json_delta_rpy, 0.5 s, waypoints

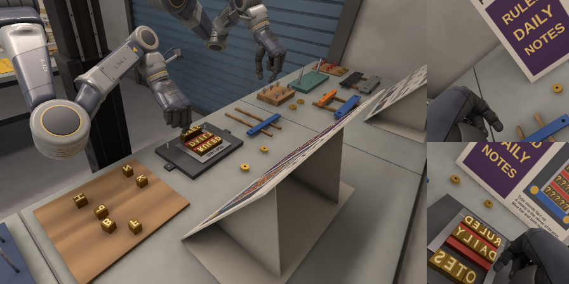R 320 35 923, 0 0 -100, 100 0 0, 15, tips 15 26 124, 16 67 125, 6 45 70, -10 41 64, -22 40 56. L 410 326 1023, 0 0 -100, -100 1 0, 10, tips 15 -29 124, 15 -64 125, 6 -43 74, -10 -40 66, -21 -39 60. Base. Camera 771 -351 1305, -51 62 -59, 75 66 5

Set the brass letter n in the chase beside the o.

{"right": {"position": {"x": 1.5, "y": -113.5, "z": 3.6}, "rotation": {"roll": 0.1, "pitch": 0.0, "yaw": -0.4}, "grip": 0.15, "thumb": {"thumb_x": 0.1, "thumb_y": -0.3, "thumb_z": 0.0}, "index": {"index_x": -1.0, "index_y": 0.1, "index_z": 0.0}, "middle": {"middle_x": 0.3, "middle_y": -0.1, "middle_z": 3.2}, "ring": {"ring_x": 0.0, "ring_y": -1.2, "ring_z": 2.2}, "little": {"little_x": 0.2, "little_y": -0.1, "little_z": 3.2}}, "left": {"position": {"x": -0.1, "y": -0.5, "z": 0.2}, "rotation": {"roll": 0.1, "pitch": 0.0, "yaw": 0.0}, "thumb": {"thumb_x": -0.1, "thumb_y": 0.9, "thumb_z": 0.2}, "index": {"index_x": -0.3, "index_y": 0.2, "index_z": 0.0}, "middle": {"middle_x": -0.1, "middle_y": 0.0, "middle_z": 0.2}, "ring": {"ring_x": 0.0, "ring_y": -0.1, "ring_z": -0.7}, "little": {"little_x": 0.3, "little_y": 0.1, "little_z": 0.0}}, "base": {"forward": 0.1, "left": -0.1, "turn_left": 0.0}}
